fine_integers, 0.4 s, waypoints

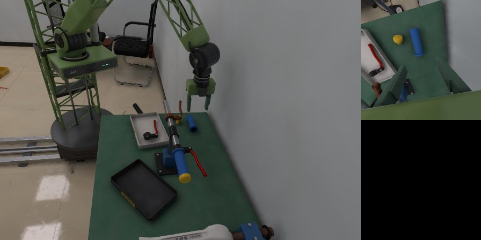R 916 185 135, 3 5 -100, 51 86 6, 71. Camera 1390 -451 694, -52 58 -63, 68 73 12
91624,18517,13492,8339,30138,913,7050

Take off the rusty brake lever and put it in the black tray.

94689,11704,20104,8274,29927,1869,7998
